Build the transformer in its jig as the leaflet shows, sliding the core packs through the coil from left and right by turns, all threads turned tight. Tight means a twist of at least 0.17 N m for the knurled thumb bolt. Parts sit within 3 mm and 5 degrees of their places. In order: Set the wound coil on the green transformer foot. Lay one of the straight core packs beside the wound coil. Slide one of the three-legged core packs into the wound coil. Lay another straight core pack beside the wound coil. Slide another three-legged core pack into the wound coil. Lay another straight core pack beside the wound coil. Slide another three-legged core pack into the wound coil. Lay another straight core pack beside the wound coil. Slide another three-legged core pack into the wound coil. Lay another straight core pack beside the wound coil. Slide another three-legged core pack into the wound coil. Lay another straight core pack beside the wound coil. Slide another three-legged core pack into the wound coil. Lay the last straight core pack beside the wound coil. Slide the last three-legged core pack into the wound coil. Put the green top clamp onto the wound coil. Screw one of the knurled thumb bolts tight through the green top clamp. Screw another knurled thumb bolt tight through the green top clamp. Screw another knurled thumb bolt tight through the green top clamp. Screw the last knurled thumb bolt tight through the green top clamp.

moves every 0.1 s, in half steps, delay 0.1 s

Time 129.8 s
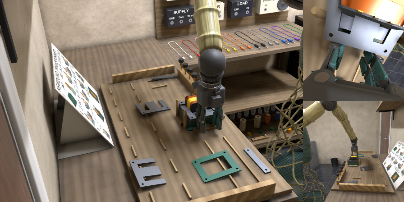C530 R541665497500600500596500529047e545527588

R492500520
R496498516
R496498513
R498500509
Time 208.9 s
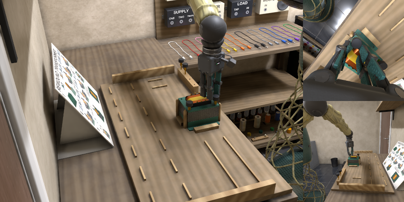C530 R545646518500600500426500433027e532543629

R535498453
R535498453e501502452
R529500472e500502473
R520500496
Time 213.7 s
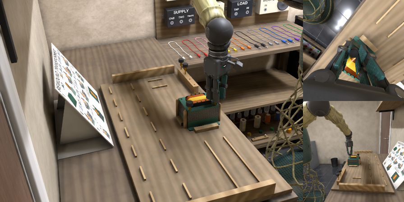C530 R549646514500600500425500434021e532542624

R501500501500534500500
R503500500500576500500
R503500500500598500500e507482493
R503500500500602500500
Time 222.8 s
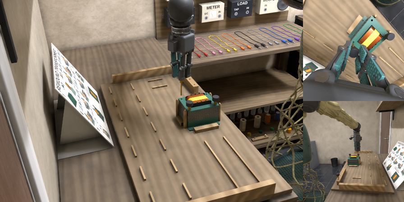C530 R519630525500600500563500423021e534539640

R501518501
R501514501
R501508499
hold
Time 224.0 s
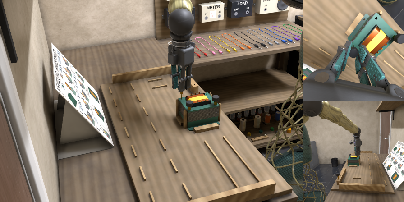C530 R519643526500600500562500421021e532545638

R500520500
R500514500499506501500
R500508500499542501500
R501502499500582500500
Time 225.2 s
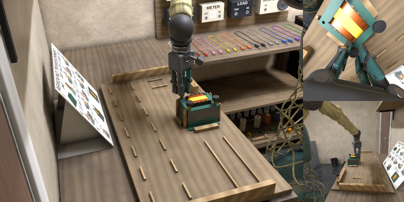C530 R519646526500600500415500447021e535534632

hold
hold
hold
R501502499500500500510
R501502499500500500506
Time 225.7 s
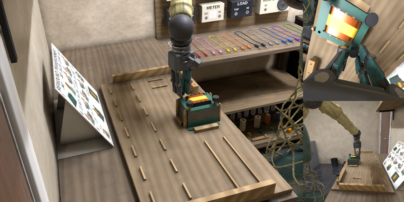C530 R519646526500600500411500455021e536533631

hold
hold
R504498501
R507498504500502500500
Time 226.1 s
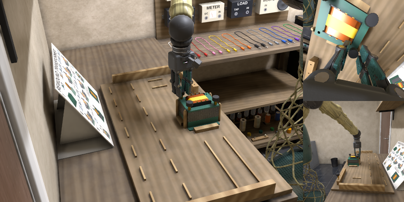C530 R519646526500600500411500455027e536533631

R502498515500504500500
R491498533
R483498536
R481500521
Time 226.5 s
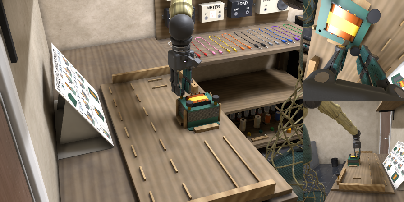C530 R518646529500600500410499457029e536533636

R491500492
R507500463
R520500445500500500500
R523500442
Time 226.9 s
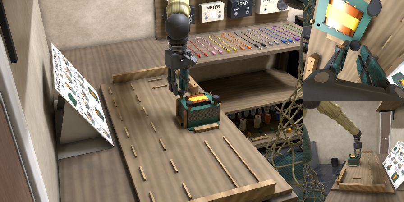C530 R518646527501600500410501456029e536534631

R522500458
R518498484
R509498511
R494500536
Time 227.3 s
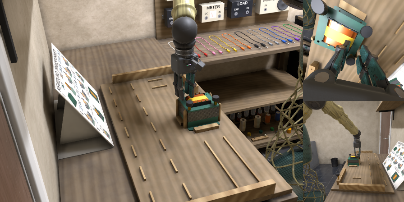C530 R522646520500600500410500457027e536533626

R484500550
R481500556
R480500542
R482500519
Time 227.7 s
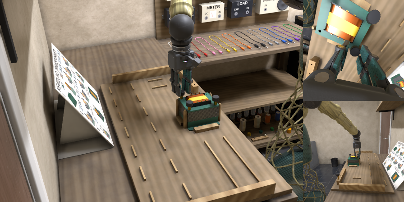C530 R518646528500600499410499457029e536534635

R491500489
R508500464
R519500450
R522500444
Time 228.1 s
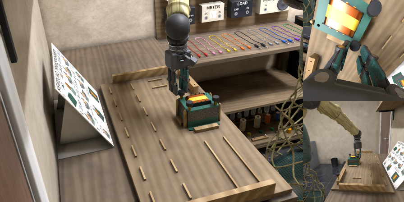C530 R517646528501600500410501456028e536534634

R522500458
R519500482
R509500511
R493498534
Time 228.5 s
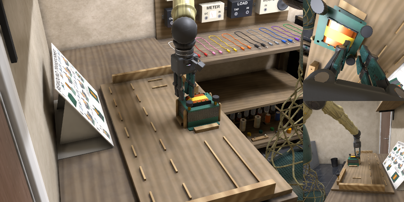C530 R522646520500600500410500457028e536533627

R484498550
R481498556
R480500542
R482500519
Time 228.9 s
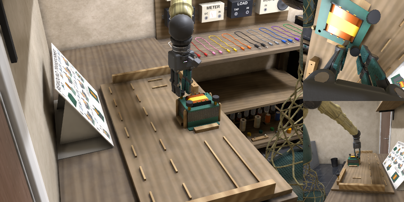C530 R518646528500600499410499457029e536534635

R491500489
R508500464
R519500450
R523500442
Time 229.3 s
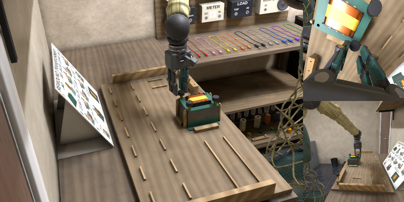C530 R517646528501600500410501456029e535535634

R521500457
R519498482
R509498511
R494500536
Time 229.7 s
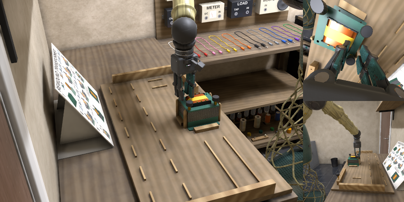C530 R522646520500600501410501457027e536534626

R484500550
R481500556
R480500542
R482500519
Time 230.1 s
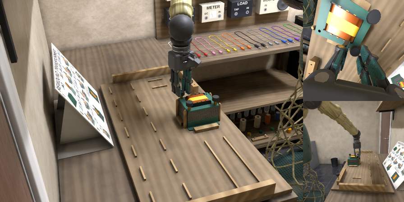C530 R518646529500600499410499457029e536534635

R491500489
R508500464
R519500450
R523500442
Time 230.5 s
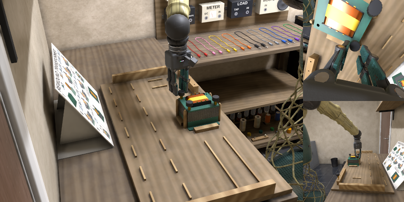C530 R517647528501600500410501456028e535535634

R521500457
R519500482
R510498509
R493498534
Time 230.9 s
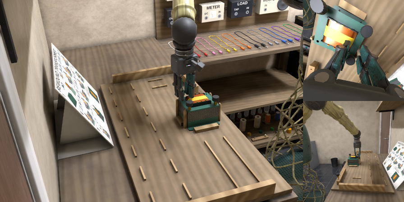C530 R522647520500600501410501457027e535534626

R487500537
R489500520
R493500505501500499484
R497500500
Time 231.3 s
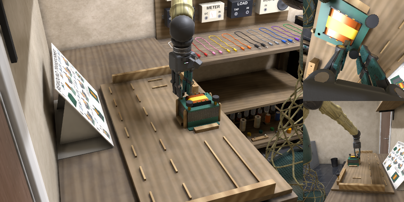C530 R520647526500600499410500456027e535534632

hold
hold
R501498499500524500500
R501498499500568500500
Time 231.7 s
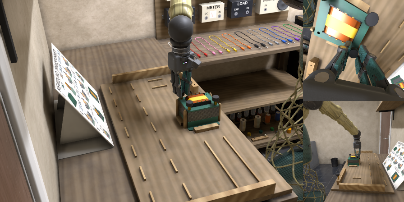C530 R519647526500600500410500456021e535535632

R501498499500596500500e517462475
R501498499500604500500
R501498499501606501500
R501498499500610500500
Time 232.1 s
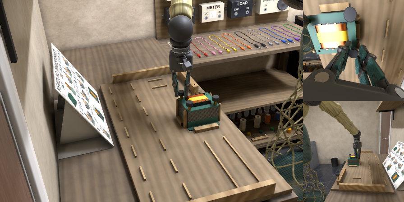C530 R519647526500600499402501518021e538528628

R503498497500612500500
R503498497500612500500
R503498497500608500500
R501498499500580500500e524464465
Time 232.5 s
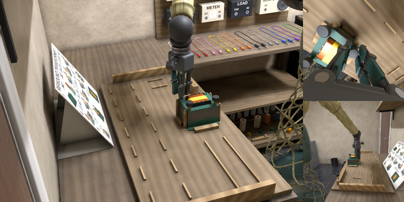C530 R519647526500600500446500584021e543520621

R501498499500544500500
R503498497500520500500
hold
hold
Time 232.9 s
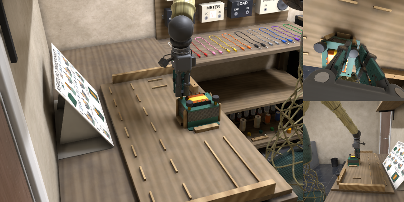C530 R519647526500600500484500599021e546515616

R503498497500540500500
R501498499500582500500
R503498497500594500500
R500498497500588500514
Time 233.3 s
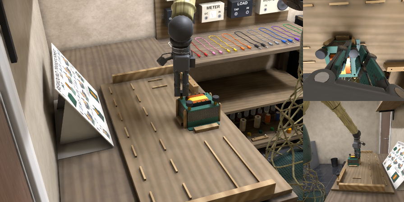C530 R519647526500600500522500597022e551510611

R500498497500556500500
hold
hold
hold
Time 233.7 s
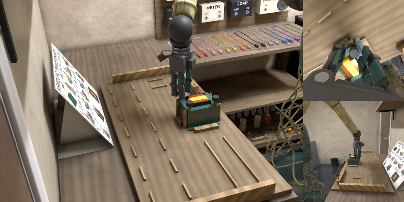C530 R519647525500600500553500585036e553507607

hold
hold
R503478500500484500500
R502460507500466500500
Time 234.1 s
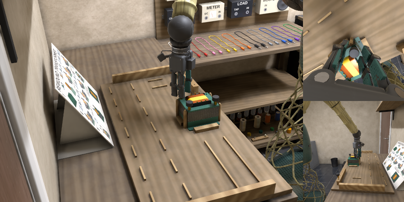C530 R519647525500600500553500585036e553507607

R503464547500444500500e497494571
R506482585500428500500e491504606
R506498606500420500500
R506506612500418500500
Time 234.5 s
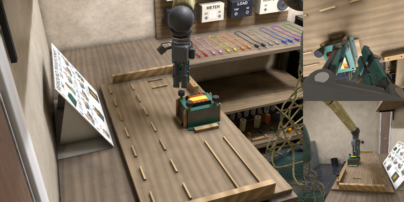C530 R520640535500600500516500599036e552506623

R507510610500418500500
R510508610503416500500
R509508611503418500500
R507510613503418500500
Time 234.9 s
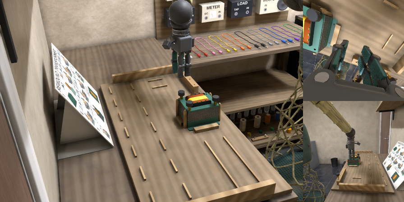C530 R521642559500600499455501589036e551513652

R507510613501418499500
R507510613501416499500e532554630
R509510611501418501500
R509508609501420501500
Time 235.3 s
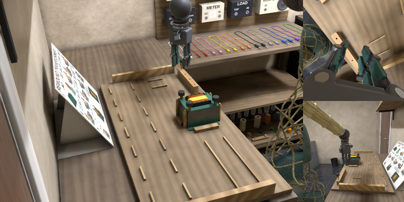C530 R523644584501600499411501545036e556525682

R508508603503424500500
R505508592503432500500
R504506566503452500500
R503504541503470500500
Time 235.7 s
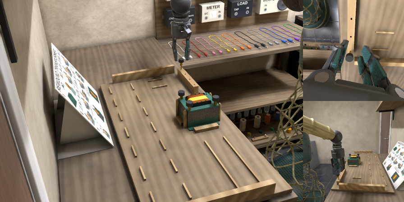C530 R524646606500600498401500490036e567541709

R502502518503484500500
R502498507503496500500
hold
R500500500
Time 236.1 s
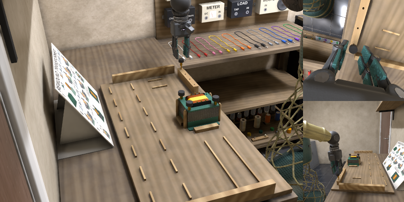C530 R525646611500600499403500475036e570547715

R499502499
R500512497
R503522497503500500500
R501524499
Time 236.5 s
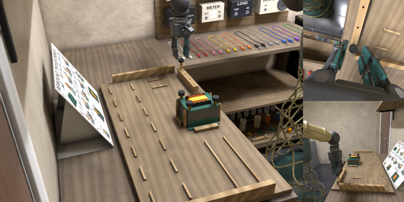C530 R525647611500600499403500476036e570546715

R500518500
R500510500
hold
hold
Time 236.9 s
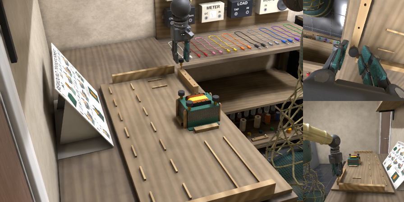C530 R525652612500600501403500476036e568546713

R501498499500500500476
hold
hold
hold
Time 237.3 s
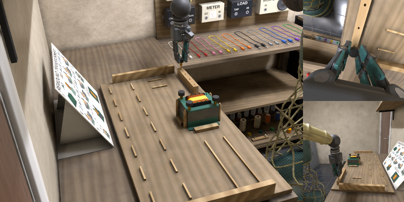C530 R525651611500600501403500476022e568546713

hold
hold
R501486499
R501470499
R501454499
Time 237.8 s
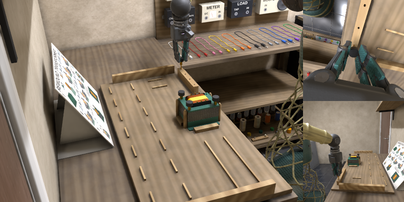C530 R525650611500600500403500476022e568546713

R503448497500498500500
R504456487500488500500
R507466471500472500500
R512474443501450499500
